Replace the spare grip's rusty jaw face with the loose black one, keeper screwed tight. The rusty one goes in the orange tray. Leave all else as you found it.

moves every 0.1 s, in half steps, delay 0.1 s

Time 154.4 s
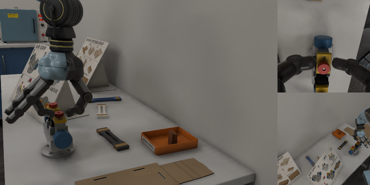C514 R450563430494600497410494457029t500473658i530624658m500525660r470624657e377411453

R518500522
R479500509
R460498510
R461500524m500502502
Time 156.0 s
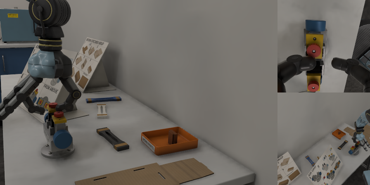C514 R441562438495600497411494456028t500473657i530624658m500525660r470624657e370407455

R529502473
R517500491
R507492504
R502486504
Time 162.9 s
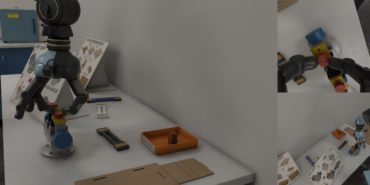C514 R445561435494600501400494507017t500477658i530597676m500518661r470596676e373410459

Rt500499500i500502499
Rt500498500m500502500
Rt500498500
Rt500495500i500501499m500506500r500502499
Rt500492500i500513492m500511500r500514492
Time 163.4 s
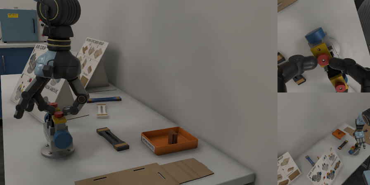C514 R445562435494600501400494508021t500476658i530599674m500520661r470597675e373410459

Rt500490500i500516490m500512499r500519489
Rt500489502i500516489m500510500r500519488
Rt500489507i500513491m500509505r500513490
Rt500490510i500509493m500509509r500508493
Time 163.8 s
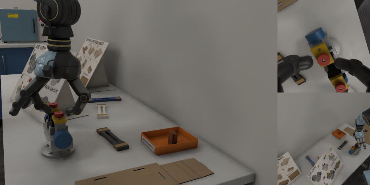C514 R445562435494600501400494508045t500465659i530616664m500533661r470618663e373410459

Rt500494506i500506495m500506507r500505496
Rr500503497
Ri500505496r500504496
hold
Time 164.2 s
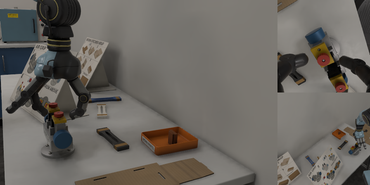C514 R445562435494600501400494508060t500457667i530621661m500541669r470622659e373410459

hold
Ri500501499
hold
hold
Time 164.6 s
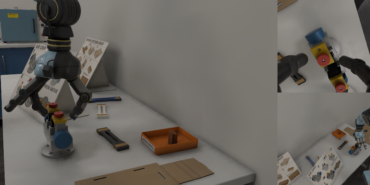C514 R445562435494600501400494508060t500457667i530625657m500541669r470624657e373410459

R500490500
R498472499e483494518
R491452500e468486521
R483436502
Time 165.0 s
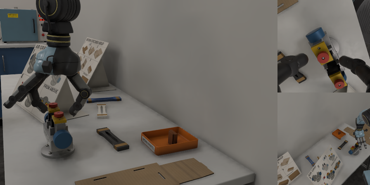C514 R445556435494600501400494508060t500457666i530625657m500541669r470624657e369408462

R471428498
R456426496
R455438498
R464456498e451478502
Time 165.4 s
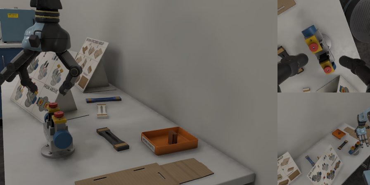C514 R437541435495600501400495508060t500457666i530625657m500541669r470624657e354399457

R480476498e473494515
R492490502
hold
hold
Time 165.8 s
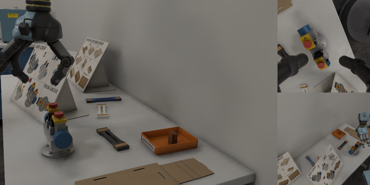C514 R434538435494600501400494508060t500457666i530625657m500541669r470624657e350398459

hold
hold
hold
hold
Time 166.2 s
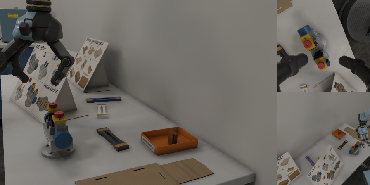C514 R434538435494600501400494508060t500457666i530625657m500541669r470624657e351398459

hold
hold
hold
hold
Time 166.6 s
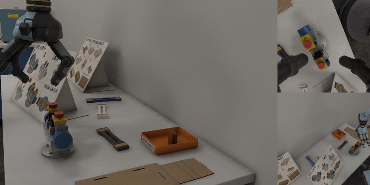C514 R434538435494600501400494508060t500457666i530625657m500541669r470624657e351398459

hold
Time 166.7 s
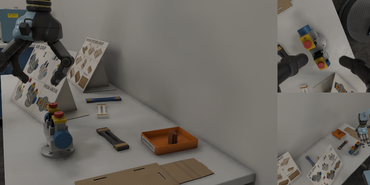C514 R434538435494600501400494508060t500457666i530625657m500541669r470624657e351398459

hold
hold
hold
hold
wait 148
done
